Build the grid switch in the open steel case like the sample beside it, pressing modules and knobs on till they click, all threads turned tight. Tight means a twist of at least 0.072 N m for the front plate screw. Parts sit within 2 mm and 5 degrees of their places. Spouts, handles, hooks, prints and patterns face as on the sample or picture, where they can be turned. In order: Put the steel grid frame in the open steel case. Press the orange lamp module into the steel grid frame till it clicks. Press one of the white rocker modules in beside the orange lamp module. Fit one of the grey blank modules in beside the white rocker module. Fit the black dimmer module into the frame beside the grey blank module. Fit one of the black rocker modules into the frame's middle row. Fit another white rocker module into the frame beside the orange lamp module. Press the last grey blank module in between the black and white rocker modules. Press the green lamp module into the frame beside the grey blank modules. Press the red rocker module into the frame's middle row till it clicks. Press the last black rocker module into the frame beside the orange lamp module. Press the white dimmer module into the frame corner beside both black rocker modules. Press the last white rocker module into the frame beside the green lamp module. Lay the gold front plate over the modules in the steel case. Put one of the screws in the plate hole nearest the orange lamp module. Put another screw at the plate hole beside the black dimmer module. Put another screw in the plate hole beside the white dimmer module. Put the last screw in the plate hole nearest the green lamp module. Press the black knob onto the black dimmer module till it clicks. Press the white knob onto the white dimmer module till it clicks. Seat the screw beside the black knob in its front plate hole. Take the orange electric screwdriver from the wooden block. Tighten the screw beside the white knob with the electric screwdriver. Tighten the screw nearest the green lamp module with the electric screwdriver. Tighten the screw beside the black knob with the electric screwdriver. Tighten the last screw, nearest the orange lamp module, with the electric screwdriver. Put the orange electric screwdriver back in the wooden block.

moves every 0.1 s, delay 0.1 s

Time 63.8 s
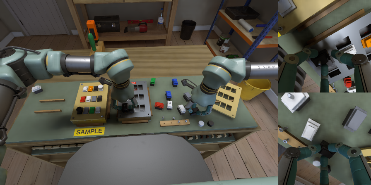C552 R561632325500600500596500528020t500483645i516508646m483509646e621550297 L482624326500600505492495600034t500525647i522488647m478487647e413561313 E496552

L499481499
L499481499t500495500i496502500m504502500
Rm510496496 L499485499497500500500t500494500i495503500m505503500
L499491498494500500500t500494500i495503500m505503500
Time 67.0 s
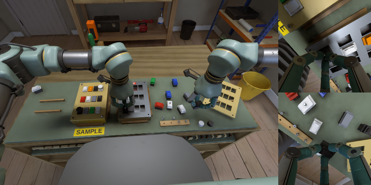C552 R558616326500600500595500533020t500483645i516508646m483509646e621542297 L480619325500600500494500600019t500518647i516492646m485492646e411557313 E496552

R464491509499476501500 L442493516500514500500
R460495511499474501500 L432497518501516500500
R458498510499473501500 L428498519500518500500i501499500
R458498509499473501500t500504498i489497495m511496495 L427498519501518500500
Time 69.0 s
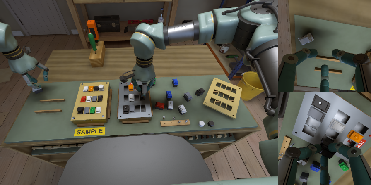C552 R502618340501600494493506600020t500483645i516509646m483509646e568539326 L374618354501600500575500566038t500527647i523487647m476487647e374547284 E496552

L463513509500510501500
L480513504
hold
hold
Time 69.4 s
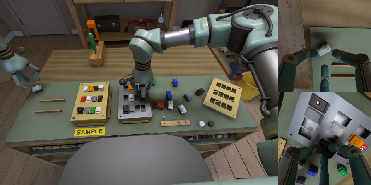C552 R502621340500600494492506600020t500483645i516509646m483509646e567541326 L364622357500600499581500559038t500527647i523487647m476487647e376550288 E496552

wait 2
R501499499
hold
L503498498
R502499499 L504497498
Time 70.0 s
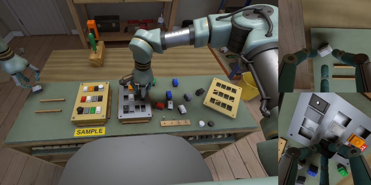C552 R502621340500600494492506600020t500483645i516509646m483509646e567541326 L364622357500600500581500559038t500527647i523487647m476487647e376550288 E496552

hold
hold
R502499499i488498495
hold
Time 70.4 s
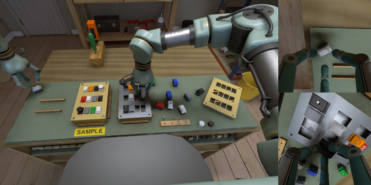C552 R502621340500600494492506600020t500483645i516509646m483509646e567541326 L365622357500600500581500559038t500527647i523487647m476487647e376550288 E496552

hold
R501499497500499500500i489497495m512497495
R501499496
hold
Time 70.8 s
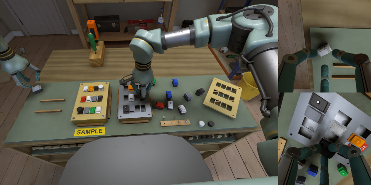C552 R502621340500600494492506600020t500483645i516509646m483509646e567541326 L365622357500600500581500559038t500527647i523487647m476487647e376550288 E496552

R501500497500499500500
R501502498
R501505499
R501508499
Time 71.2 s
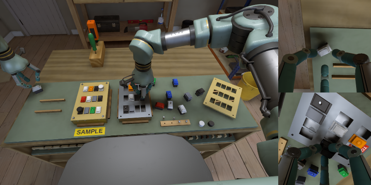C552 R502621339501600494491506599020t500484645i516509646m484509646e567541326 L365622357500600500581500559038t500527647i523487647m476487647e376550288 E496552

R501510499
hold
hold
R502501499
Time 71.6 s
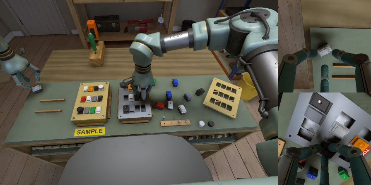C552 R502624340501600494491506599020t500484645i516509646m484509646e567543326 L365622357500600500581500559038t500527647i523487647m476487647e376550288 E496552

hold
hold
R501500499t500502499i494499498m506498498 L502508498500501500500
R501499499t500501500i499500500m501500500 L503516498500502500500
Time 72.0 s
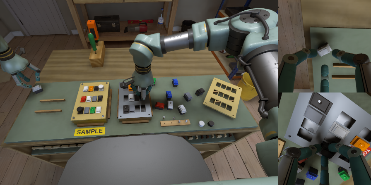C552 R502624340500600494491506599020t500483645i516509646m483509646e567543326 L365622357500600500581500559038t500527647i523487647m476487647e376550288 E496552

Rt500498500i501501500m499501500 L503522497
Rt500497500i502501500m498501500 L503522497501502500500
Rt500496500i503502500m497502500 L502519497
Rt500496500m497502500 L502516498
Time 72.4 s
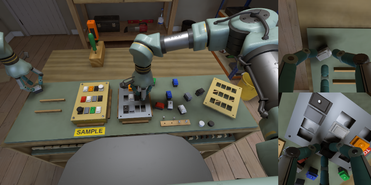C552 R502624340501600494491506599026t500480646i518510646m481511646e567543326 L365629357500600500582500557038t500527647i523487647m476487647e376554288 E496552

Ri502502500m498501500
Rt500497500i502501500
Rt500498501i502501500 L501500499
Rt500498501m499501500 Lt500496500i496502500m504502500
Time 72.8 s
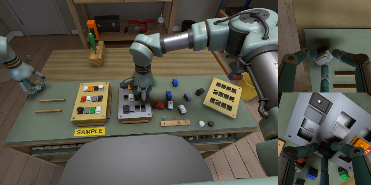C552 R502624339501600494491506599032t500477646i521512646m479512646e567543326 L365632357500600500582500557038t500527647i523487647m476487647e377556288 E496552

Lt500495500i495503500
Rt500499500 Lt500495500i495503500m504502500
Lt500495500i495503500m504502500
L502498498t500496500m504502500
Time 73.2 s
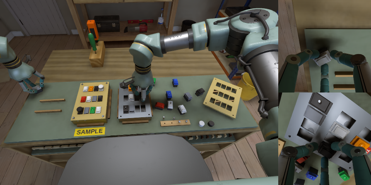C552 R502624340501600494491506599034t500475646i521512646m478513646e567543326 L365632357500600500582500557026t500521647i518490647m481489647e377556288 E496552

Lt500497499i496502498m504502499
Lt500495498i492504496m507504497
hold
R501497499 Lt500495498m507504497
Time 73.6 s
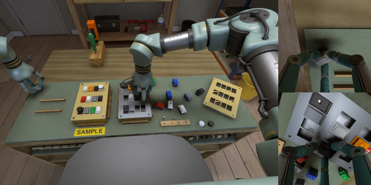C552 R502624340501600494491506599034t500475646i521512646m478513646e567543326 L365632357500600500582500557021t500518646i516491646m482491646e377556288 E496552

R501492499 Li492504497m507503497
R501487499 Lt500495498i491504496m508503496
R501483499 Lt500495498i490505496m510504496
R501483499t500504500i497498500m503498500 Lt500494497i489505495m510505495
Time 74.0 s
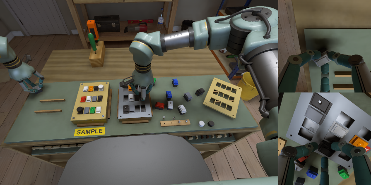C552 R502622340501600494491506599034t500475646i521512646m478513646e567541326 L365632357500600500582500557020t500517646i516492646m483492646e376556288 E496552

R501486499503500500500i496498500 Lm511505495
R501490499506500500500t500504500i496498500m503498500
R501494500506500501500t500504500i496498500m503498500 Li489505494
R501497501t500504500i496498500m503498500
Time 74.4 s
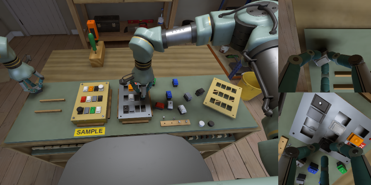C552 R502618340500600498491502600025t500480646i517510646m482511646e568538326 L365632357500600500582500557019t500516645i516492646m483492646e377556288 E496552

R501498503t500504500i496498500m503498500
R501499503501500500500t500504500i496498500m503498500
R501500502t500504500i496497500m503498500
R501501501t500504500i496497500m504498500
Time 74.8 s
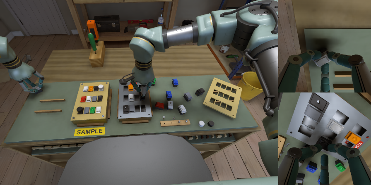C552 R502618341500600500491500600015t500485646i513508647m485508646e568538326 L365632357500600500582500557019t500516645i515492646m483492646e376556288 E496552

R501505500t500504500i496497500
R501509499t500504500i495498500m504498500
R501512499t500504500i495498500m504498500
R501513499t500504500i495497500m504498500
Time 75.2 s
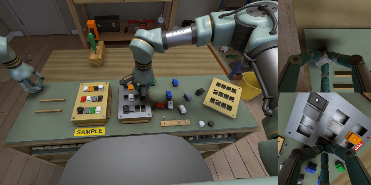C552 R502620341500600500491500600004t500490646i507505646m489506646e568539326 L365632357500600500582500557019t500516645i515492646m483492646e377556288 E496552

R501514498t500504500i497497500m504498500
R502516498t500505500m504498500
R502516498m504497500
R503519499m505497500
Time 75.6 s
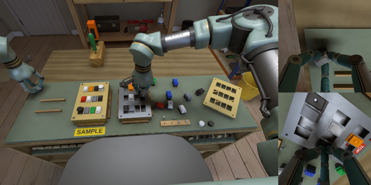C552 R502623342500600501491499600000t500493647i506504647m492505647e567542327 L365632357500600500582500557019t500516645i515492646m483492646e377556289 E496552

R502516499t500505498i494495497m505496497
Rt500508496i490493494m509494494 Lt500495498i488504495m512503495
Rt500511494i486491492m513492492
hold
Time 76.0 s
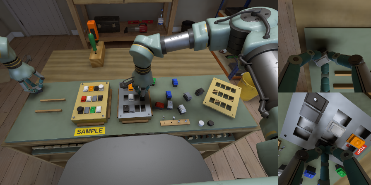C552 R502624342500600501491499600000t500494647i505504647m493504647e567542327 L365632357500600501582500557019t500516645i516492646m483491646e377556290 E496552

Ri487491492
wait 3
L500499500
L500499501
hold
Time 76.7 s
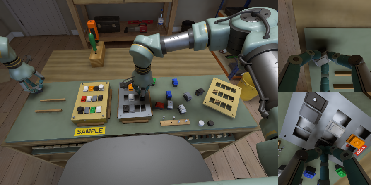C552 R502624342500600501491499600000t500494647i505504647m493504647e567542327 L365632357500600500582500557019t500516645i516492646m483491646e377556290 E496552

hold
hold
hold
R503506499 L501485499
R503498499t500510495m512494493 L501470499
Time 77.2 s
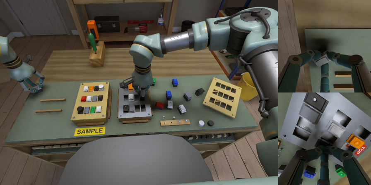C552 R502624342500600501491499600000t500494647i505504647m493504647e567542327 L365632358500600500582500557019t500516645i516492646m483491646e377556290 E496552

R503491499t500502497i495496495m505497495 L501453500
R504484498t500489499i508504499m493504499 L505444499i487504494m511504495
R507480498500504500500t500481500i517509500m485509500 L520446498500496500500
R510480498500508500500t500482501i517510501m485509501 L538456496500491500500
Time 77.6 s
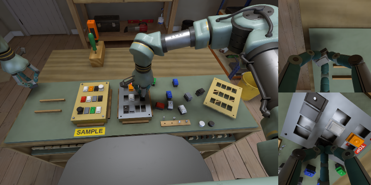C552 R502621341500600500491500600013t500484646i511507646m488507645e568540325 L366618357500600501582500557019t500516645i516492646m483491646e375548286 E496552

R512486499500514500500i512507501 L557471496500486500500
R514492500500519500500 L570485497500482499500
R515496501500523500500 L577493499501480499500
R517498501500525500500m499501500 L580497498501480499500
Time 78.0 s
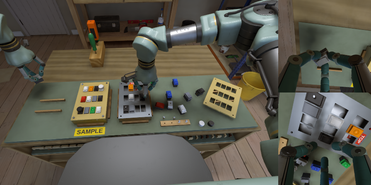C552 R506618342500600500508500600037t500473647i523514647m477513646e572538325 L384611357500600501572499570019t500516645i515492646m483491646e375544286 E496552

R517498501500526500500 L580498498501479499500
R518498500500527500500 L580498497501479499500
R519498500500527500500 L580499497501479499500
R519499500500527500500 L581499497501479499500
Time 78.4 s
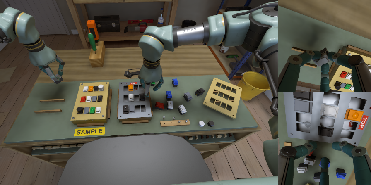C552 R511617342500600500535500594038t500473647i523514647m477514646e576539324 L408611357500600502555498583019t500516645i515492646m483491646e379544291 E496552

R520499501500526500500 L581499498501479499500
R519500501500526500500 L581498498501479499500
R519499501501526500500 L580498498501479499500
R519499500501526500500 L580499497501480499500
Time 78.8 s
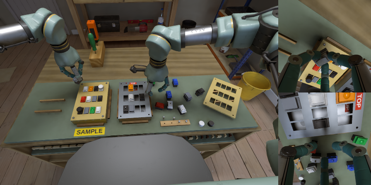C552 R516617343500600500557500582038t500473647i523514647m477514646e580540323 L429611357500600503538497592019t500516645i515492646m483491646e386545297 E496552

R519499500500526500500 L580499497501480499500
R519499500500526500500 L580499497501479499500
R519499501500526500500 L580499497501479499500t500496499i486504493
R519499501500526500500 L579499498501479499500
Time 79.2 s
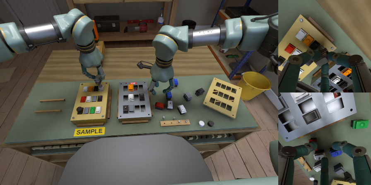C552 R522618343500600500579500561038t500473647i523514647m477514646e587541321 L456611357500600505515496599019t500516645i515492646m483491646e402547309 E496552

R518499501500526500500 L574500498501480499500
R518499500500526500500 L566503498501482499500
R518499500500526500500 L548511498501487499500
R518498500500526500500 L530519498
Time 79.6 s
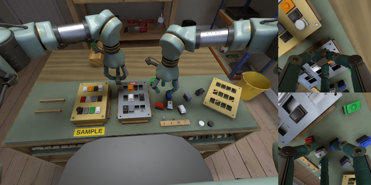C552 R527618344500600500593500537038t500473647i523514647m477514646e591542319 L477612357499600506496494600019t500516646i515492646m483492646e418549315 E496552

R518498501500526500500 L515525498
R517498501500526500500 L505526499
R517499501500527500500 L501519499
R517499500500527500500
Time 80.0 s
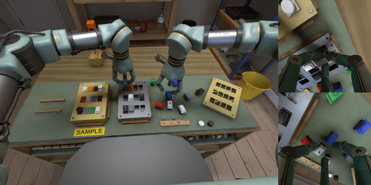C552 R532617344500600500599500514038t500473647i523514647m477514646e595543317 L481619357500600506493494600019t500516646i515492646m483492646e421553316 E496552

R518499500500527499500
R518498500500526499500 L499500498
R518498501500526499500
R517499501500526500500
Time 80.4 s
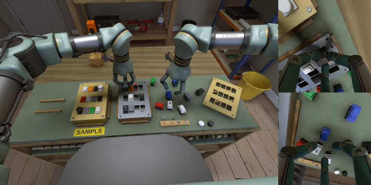C552 R538617345500600500598500482038t500473647i523514647m477514646e600545314 L481621357500600506493494600019t500516646i515492646m483492646e421555316 E496552

R517499501501526500500 Li487504494m512503495
R518499501501526500500
R518499500500526500500
R518499500500526500500
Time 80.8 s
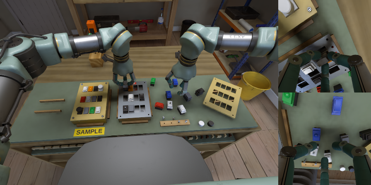C552 R544618345500600500590500456038t500473647i523514647m477514646e605546311 L481621357500600506493494600019t500516646i515492646m483492646e421555316 E496552

R517498500500526500500
R517498501500526500500
R517498501500526500500
R518499501500526500500
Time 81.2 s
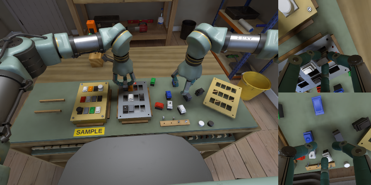C552 R549617346500600500575500433038t500473647i523514647m477514646e608547309 L481621357500600506493494600019t500516646i515492646m483492646e421555316 E496552

R518499501500526499500
R517499501500526499500
R515500500500527500500
R513502500500525500500
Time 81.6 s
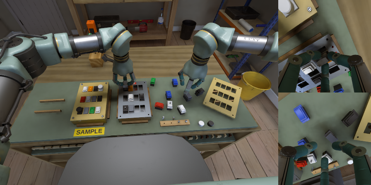C552 R555618347500600500554500416038t500473647i523514647m477514646e612549306 L480621357500600506493494600019t500516646i515492646m483492646e421555316 E496552

R511508499500520500500
R509513500
R506512499500506500500
hold
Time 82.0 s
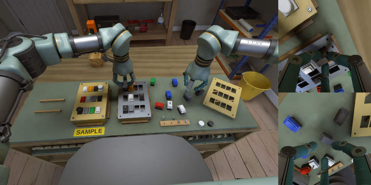C552 R558621347500600500538500408038t500473647i523514647m477514646e613551304 L480621357500600506493494600019t500516646i515492646m483492646e421555316 E496552

R501502499 Lm513502495
hold
hold
hold
